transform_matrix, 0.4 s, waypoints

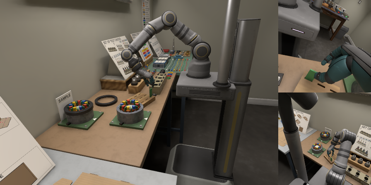R 325 197 924, -14 -27 -95, -90 44 1, 13, tips 13 21 105, 13 58 106, 5 37 62. Base. Camera 76 1114 1274, 30 -87 -38, -95 -31 -5
matrix: -0.412 -0.900 -0.142 0.325 -0.859 0.436 -0.267 0.197 0.302 0.012 -0.953 0.924; gripper: 0.013; thumb: 0.013 0.021 0.105; index: 0.013 0.058 0.106; middle: 0.005 0.037 0.062
base: 0.000 0.000 0.000

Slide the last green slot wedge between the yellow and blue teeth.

matrix: -0.420 -0.896 -0.145 0.327 -0.859 0.444 -0.255 0.197 0.292 0.018 -0.956 0.904; gripper: 0.005; thumb: 0.013 0.027 0.105; index: 0.013 0.051 0.106; middle: 0.005 0.036 0.062
